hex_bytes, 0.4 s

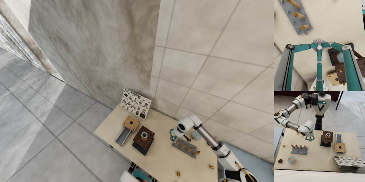R 326 894 275, 1 100 0, -99 1 -12, 10, tips 0 -12 198, 10 6 199, -9 6 198. Base. Camera 1149, 0 71 70, 100 1 0

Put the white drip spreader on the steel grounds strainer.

6C0C8475B7EE8017A0FFF800800800800800800800800800800800800
